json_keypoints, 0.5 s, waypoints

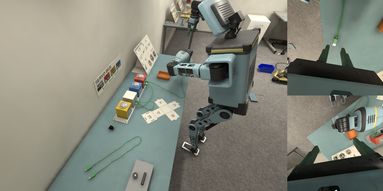R 406 -151 438, 0 0 -100, 0 100 0, 110. L 384 -149 75, 5 -24 -97, 98 21 -1, 36. Base. Camera -66 1126 914, 45 -57 -69, -79 -61 0
{"right": {"points": [405.3, -151.2, 557.7, 405.5, -216.0, 437.6, 405.5, -86.0, 437.8]}, "left": {"points": [378.4, -119.9, 191.4, 411.4, -142.7, 74.9, 356.7, -154.7, 75.2]}, "base": [0.0, 0.0, 0.000]}

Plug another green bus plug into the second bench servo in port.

{"right": {"points": [405.4, -150.8, 558.0, 405.7, -215.6, 437.9, 405.7, -85.6, 438.1]}, "left": {"points": [379.2, -119.6, 137.3, 411.8, -144.7, 21.1, 356.8, -154.9, 21.4]}, "base": [0.2, 0.1, 0.000]}
